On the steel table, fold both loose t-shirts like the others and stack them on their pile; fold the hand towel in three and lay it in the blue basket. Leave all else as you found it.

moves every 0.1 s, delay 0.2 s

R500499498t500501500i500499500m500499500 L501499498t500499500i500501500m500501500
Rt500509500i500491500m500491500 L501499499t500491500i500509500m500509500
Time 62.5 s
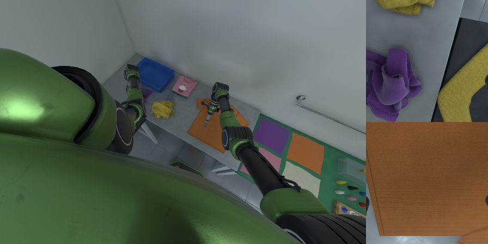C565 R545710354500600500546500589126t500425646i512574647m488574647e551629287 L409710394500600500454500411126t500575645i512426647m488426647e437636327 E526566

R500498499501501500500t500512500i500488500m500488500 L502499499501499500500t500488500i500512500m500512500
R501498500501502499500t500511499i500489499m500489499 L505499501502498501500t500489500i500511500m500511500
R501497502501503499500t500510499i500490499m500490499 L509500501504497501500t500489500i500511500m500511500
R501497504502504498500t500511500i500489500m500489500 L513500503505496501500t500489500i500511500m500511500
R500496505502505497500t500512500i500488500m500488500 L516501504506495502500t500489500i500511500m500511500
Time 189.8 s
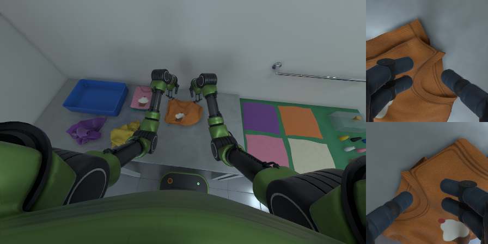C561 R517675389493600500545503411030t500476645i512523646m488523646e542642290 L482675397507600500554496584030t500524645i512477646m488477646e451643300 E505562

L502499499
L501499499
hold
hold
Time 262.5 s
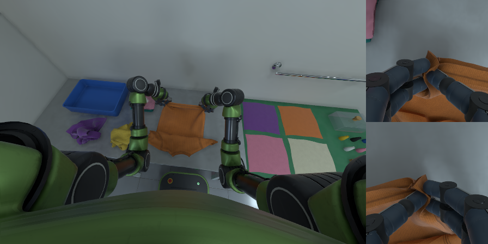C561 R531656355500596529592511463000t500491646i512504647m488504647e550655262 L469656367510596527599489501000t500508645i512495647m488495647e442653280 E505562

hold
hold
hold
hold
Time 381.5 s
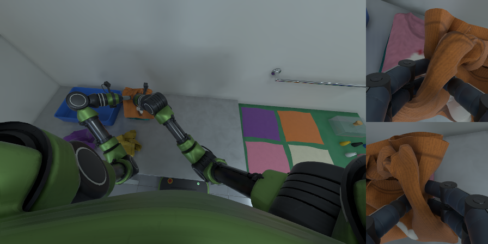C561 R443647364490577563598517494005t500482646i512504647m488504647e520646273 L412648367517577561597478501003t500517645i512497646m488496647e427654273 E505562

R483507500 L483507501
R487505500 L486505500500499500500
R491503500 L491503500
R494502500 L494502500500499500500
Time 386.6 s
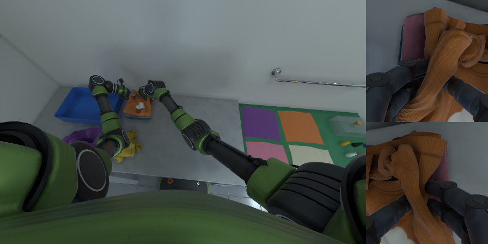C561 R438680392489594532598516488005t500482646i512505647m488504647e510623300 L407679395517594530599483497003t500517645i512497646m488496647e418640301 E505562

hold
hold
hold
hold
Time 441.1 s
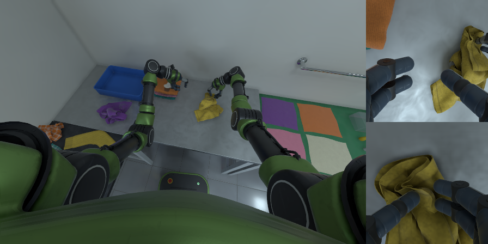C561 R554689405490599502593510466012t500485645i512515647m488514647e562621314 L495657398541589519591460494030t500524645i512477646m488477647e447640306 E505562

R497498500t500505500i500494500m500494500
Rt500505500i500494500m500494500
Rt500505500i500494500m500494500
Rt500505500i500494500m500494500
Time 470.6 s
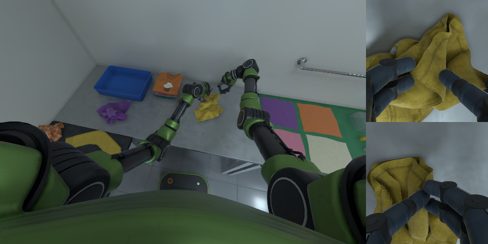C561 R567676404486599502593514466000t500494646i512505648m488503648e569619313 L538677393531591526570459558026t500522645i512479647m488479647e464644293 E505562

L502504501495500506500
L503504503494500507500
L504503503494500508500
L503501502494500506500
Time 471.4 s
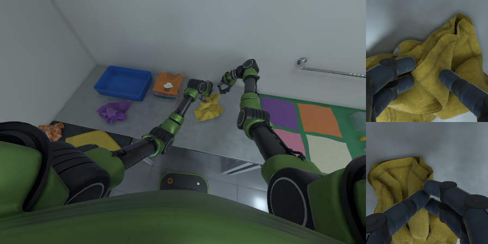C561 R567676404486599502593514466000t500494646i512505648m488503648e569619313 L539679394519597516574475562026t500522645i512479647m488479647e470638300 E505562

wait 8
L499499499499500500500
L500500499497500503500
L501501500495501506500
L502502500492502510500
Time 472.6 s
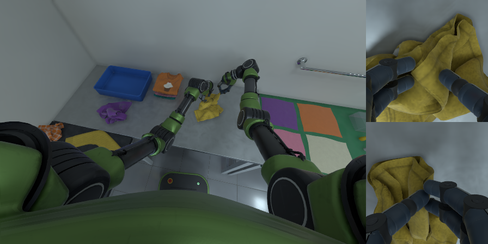C561 R567676404486599502593514466000t500494646i512505648m488503648e569619313 L539680394518597515575476562026t500522645i512479647m488479647e471637301 E505562

L502502500490502512500
L501501500490502512500
L501500500492502510500
hold
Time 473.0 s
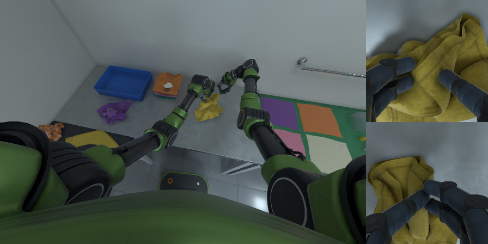C561 R567676404486599502593514466000t500494646i512505648m488503648e569619313 L540681394507600506578491562026t500522645i512479647m488479647e476630308 E505562

L499499499
hold
L498499499500500500500
hold
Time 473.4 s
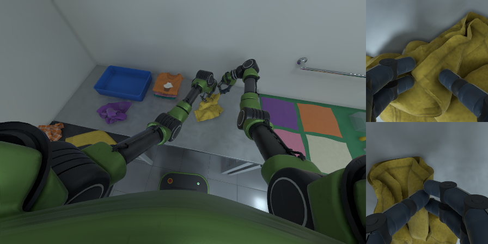C561 R567676404486599502593514466000t500494646i512505648m488503648e569619313 L540681394500600501579500561026t500522645i512479647m488479647e478626310 E505562

L499499499
hold
L499499498t500495500i500506500m500506500
L497499497
L496499496t500495500i500506500m500506500
L495499496t500496499i500504499m500504499
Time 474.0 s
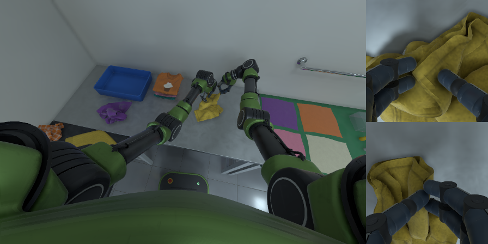C561 R567676404486599502593514466000t500494646i512505648m488503648e569619313 L540681394500600500579500561019t500518646i512483647m488483647e478627310 E505562

L496499497t500490496i500508497m500509497
Lt500486494i500511495m500512495
Lt500491496i500508497m500508497
Lt500498500i500503500m500503500
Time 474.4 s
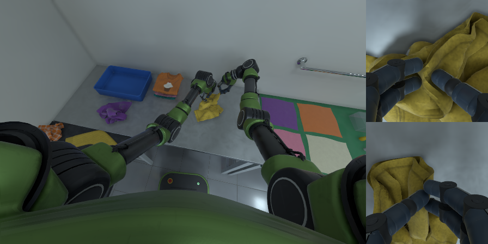C561 R567676404486599502593514466000t500494646i512505648m488503648e569619313 L539681393500600500579500561005t500511643i512489645m488489645e477628309 E505562

Lt500501501i500499501m500501500
Lt500502501m500500501
Lt500502501i500498501m500499500
Lt500500501i500500501m500501500
Lt500494498i500504499m500505498
Lt500488495i500510496m500509496
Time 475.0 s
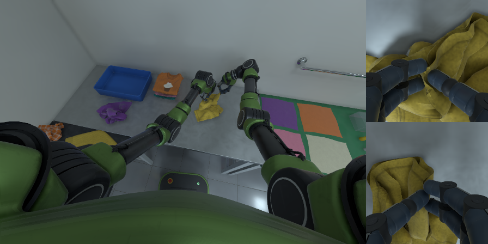C561 R567676404486599502593514466000t500494646i512505648m488503648e569619313 L539681393500600500579500561002t500510643i512491645m488491645e477628309 E505562

Lt500488494i500510496m500510496
hold
hold
L499498498t500489495
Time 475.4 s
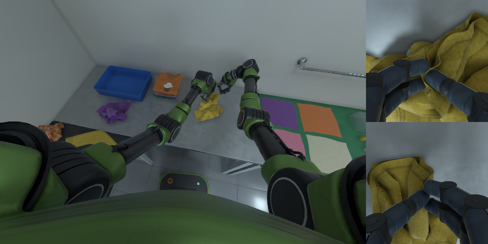C561 R567676404486599502593514466000t500494646i512505648m488503648e569619313 L539681393500600500579500561000t500507643i512494645m488493645e477628309 E505562

hold
Lm500510496
L498499499
hold
hold
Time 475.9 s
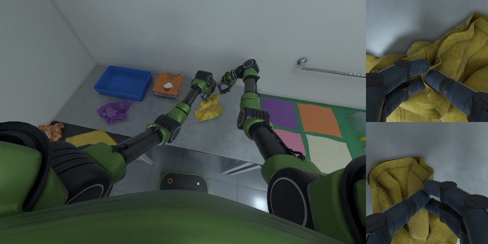C561 R567676404486599502593514466000t500494646i512505648m488503648e569619313 L539681393500600500579500561000t500507643i512494645m488493645e477628309 E505562

L499499499
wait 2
L499498499
L499496499500501499500
L498491499500503498500
L497486499500505496500
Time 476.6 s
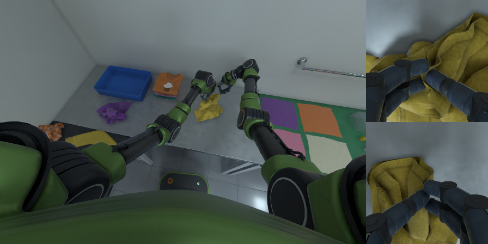C561 R567676404486599502593514466000t500494646i512505648m488503648e569619313 L539680393500600500579500561000t500507643i512494645m488493645e477628309 E505562

L496483499500507495500
L496482500501509495500
L494483501502510495500
L493483502503510495500
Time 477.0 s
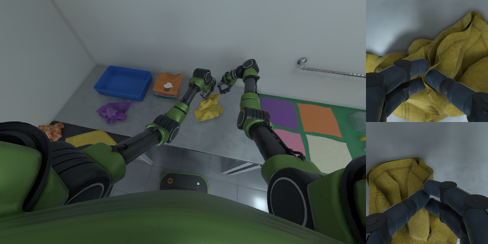C561 R567676404486599502593514466000t500494646i512505648m488503648e569619313 L538675393505600500583495555000t500507643i512494645m488493645e475629309 E505562

L493484502504510494500
L493486503504509495500
L493489503504508496500
L494492503502506497500
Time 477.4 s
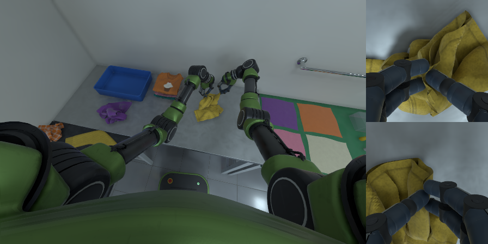C561 R567676404486599502593514466000t500494646i512505648m488503648e569619313 L536670394511599504589488545000t500507643i512494645m488493645e472630310 E505562

L496495501501503498500
hold
hold
hold
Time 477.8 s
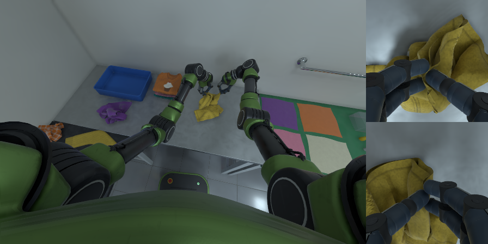C561 R567676404486599502593514466000t500494646i512505648m488503648e569619313 L535668395514599505591485540000t500507643i512494645m488493645e471631310 E505562

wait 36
R500498497 L498499499501501500500
R500496496501500500500 L497498500
R502494494502501500500 L496496500502502500500
R503491492504501500500 L495494501503504499500
R505487489505500500500 L493492502504505499500
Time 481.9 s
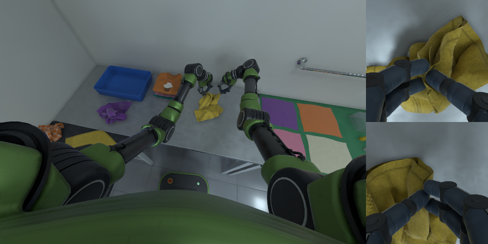C561 R568675403486599503593514466000t500494646i512505648m488503648e569621312 L535668396514599506591485539000t500507643i512494645m488493645e471631310 E505562

R507484486506500500500 L491490502506506499500
R508480484507500499500 L489487503507508499500
R510477482508500499500 L488484502508509499500
R511472480510500499500 L486481503509511499500
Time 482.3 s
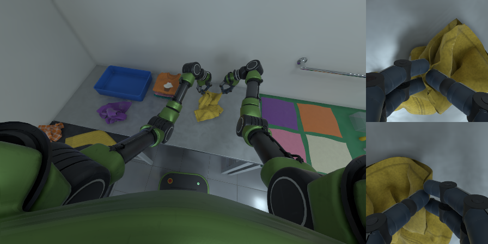C561 R570670400487599510593516466000t500494646i512505648m488503648e569628305 L532665397516598511593481531000t500507643i512494645m488493645e469632309 E505562

R511469478511500499500 L485478502510512499500
R511465477512501500500t500519490 L484474502511513499500
R510462477513501500500 L484470501512513499500
R509459479514500499500 L483467499513511500500
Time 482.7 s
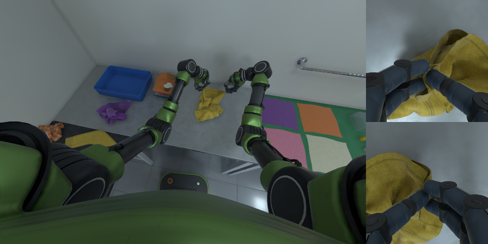C561 R574660393488597523593519468000t500494646i512505648m488503648e570635297 L528658398520596520596477516000t500507643i512494645m488493645e466634309 E505562

R507457480515499498500 L484464497514508500500
R506455482515499497500 L484461493515505500500
R505454482515499497500 L484458489515502500500
R505453484514499496500 L484455484516500500500
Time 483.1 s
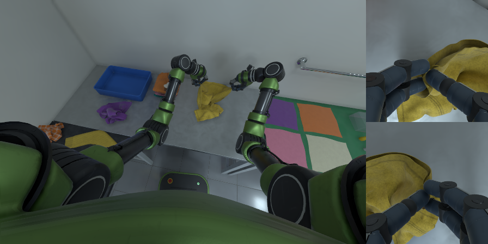C561 R577648388490592537593522471000t500494646i512505648m488503648e570639291 L523648399523592531597475502000t500507643i512494645m488493645e463635308 E505562

R504453485514498496500 L484453481516499501500
R503452486515498496500 L485451480516500501500
R502452486515498497500 L485450480515500500500
R500452487513499498500 L486451481513500500500
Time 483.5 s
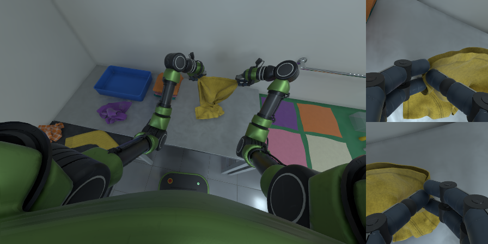C561 R579632383493585552595522477000t500494646i512505648m488503648e571642288 L518632394523585548597476497000t500507643i512494645m488493645e461639304 E505562

R499452488511499498500 L487452483511499500500
R498452488508499498500 L488452485508499500500
R497451489505498499500 L488451486506499500500
R496451489504498500500 L489451487504499500500
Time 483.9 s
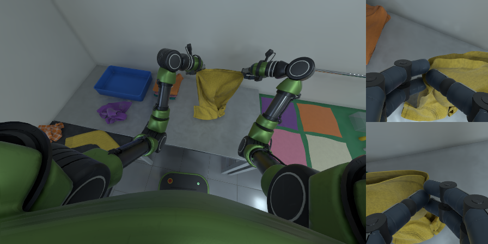C561 R579613379495575565596522482000t500494646i512505648m488503648e574640289 L513614388523576561597476493000t500507643i512494645m488493645e461640302 E505562

R495452490503499500500 L489451487503498500500
R494454490503499500500 L490454488502498500500
R494457491503499499500 L491457489502499500500
R494461492 L492461490502499500500
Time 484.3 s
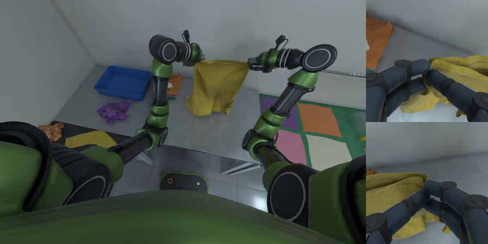C561 R578599376495573568596522484000t500494646i512505648m488503648e577636293 L510599385522573565597476494000t500507643i512494645m488493645e463637307 E505562

R494465493502499500500 L493464491502499499500
R494469494502499500500 L494469492502499499500
R494473495 L495473493
R495478496 L496478494502500500500
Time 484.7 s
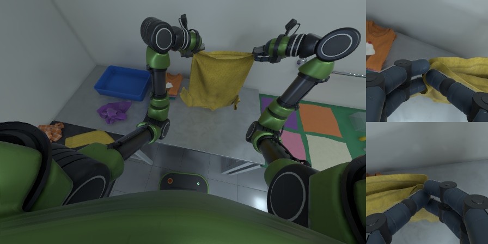C561 R576586373494571570596522486000t500494646i512505648m488503648e580629300 L507586382522572566597476495000t500507643i512494645m488493645e465630314 E505562

R495483497501499500500 L497482495
R496487497 L498488497
R497492498 L498492498
R498495498 L499495498
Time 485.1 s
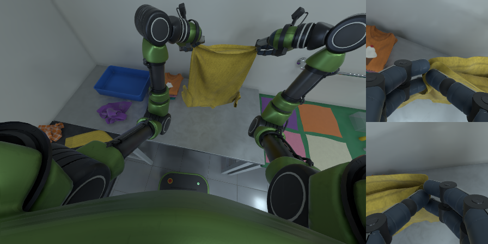C561 R575578372494570571597522487000t500494646i512505648m488503648e582624304 L506578380522570568597476494000t500507643i512494645m488493645e467625318 E505562

hold
hold
hold
hold
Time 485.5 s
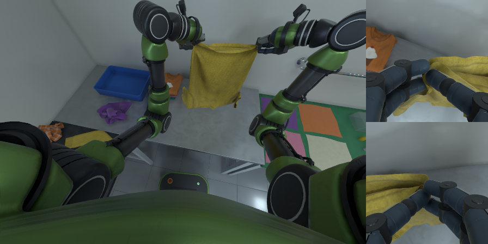C561 R574577372493570571597522487000t500494646i512505648m488503648e582623305 L506577380522570568597476494000t500507643i512494645m488493645e467624319 E505562

hold
hold
R498499499
hold
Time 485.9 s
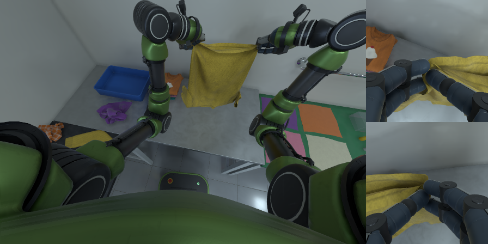C561 R574577372493570571597522487000t500494646i512505648m488503648e582623305 L506577380522570568597476494000t500507643i512494645m488493645e467624319 E505562

hold
hold
hold
hold
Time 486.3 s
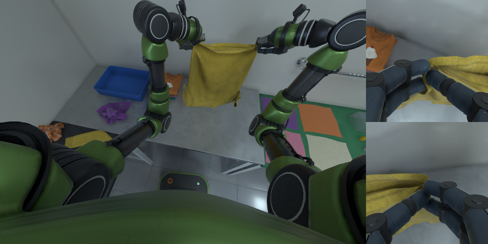C561 R574577372493570571597522487000t500494646i512505648m488503648e582623305 L506577380522570568597476494000t500507643i512494645m488493645e467624319 E505562

hold
hold
hold
hold
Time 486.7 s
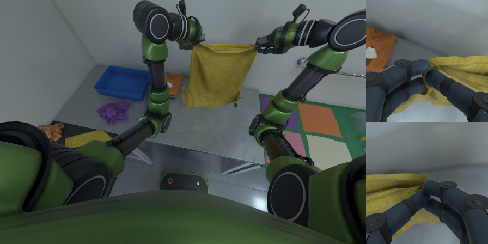C561 R574577372493570571597522487000t500494646i512505648m488503648e582623305 L506577380522570568597476494000t500507643i512494645m488493645e467624319 E505562

hold
hold
hold
hold
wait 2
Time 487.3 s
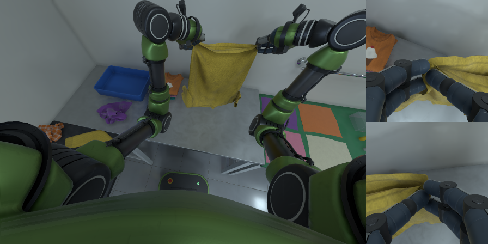C561 R574577372493570571597522487000t500494646i512505648m488503648e582623305 L506577380522570568597476494000t500507643i512494645m488493645e467624319 E505562

hold
B498500500
B491501500
L498499498 B479502500
B465503500
B453504500
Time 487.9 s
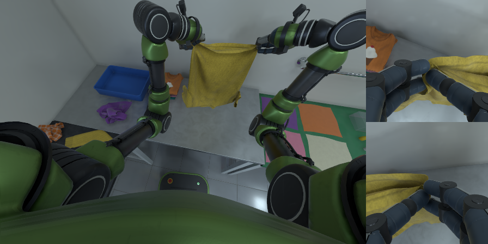C562 R574578372493571571597522487000t500494646i512505648m488503648e582623302 L506578379522570568597476494000t500507643i512494645m488493645e466624315 E505562

B445505500
B440506500
B438506499
B440505499
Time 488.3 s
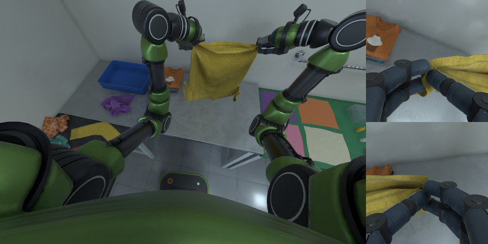C561 R574577371494570571597522487000t500494646i512505648m488503648e582623302 L506577379522570568597476494000t500507643i512494645m488493645e466624315 E505562

B445504500
B453504500
B463504500
B476502500
